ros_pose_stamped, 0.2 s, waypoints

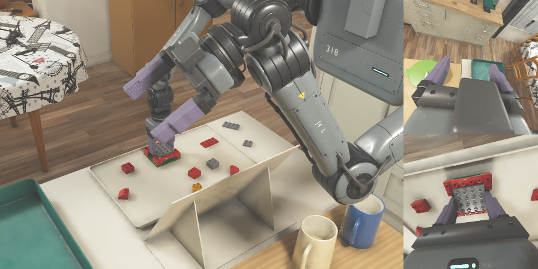R 263 -569 43, 0 1 -100, -100 0 0, 63. L 659 52 638, 79 -20 -58, -12 -98 18, 94. Base. Camera 939 553 984, -50 -66 -56, -81 59 3
right_pose: {position: {x: 0.2627, y: -0.5687, z: 0.0430}, orientation: {x: -0.708, y: 0.707, z: 0.002, w: 0.004}}
right_gripper: {position: 0.0629}
left_pose: {position: {x: 0.6586, y: 0.0515, z: 0.6384}, orientation: {x: 0.889, y: -0.016, z: 0.446, w: 0.107}}
left_gripper: {position: 0.0940}
base: {forward: 0.0000, left: 0.0000, turn_left: 0.000}

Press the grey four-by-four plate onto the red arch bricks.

right_pose: {position: {x: 0.2618, y: -0.5682, z: 0.0290}, orientation: {x: -0.707, y: 0.707, z: 0.001, w: 0.002}}
right_gripper: {position: 0.0532}
left_pose: {position: {x: 0.6587, y: 0.0521, z: 0.6388}, orientation: {x: 0.889, y: -0.016, z: 0.446, w: 0.106}}
base: {forward: 0.0001, left: 0.0000, turn_left: 0.000}
